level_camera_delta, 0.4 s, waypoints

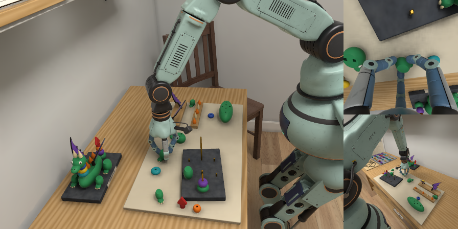R -75 649 771, -1 100 0, -79 -1 -61, 26, tips 0 -18 146, 19 11 146, -19 11 146. Base. Camera 684, -4 54 84, 100 8 0

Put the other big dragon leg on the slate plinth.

R512442490500535500485t500512495i485492493m516491492 B500500500
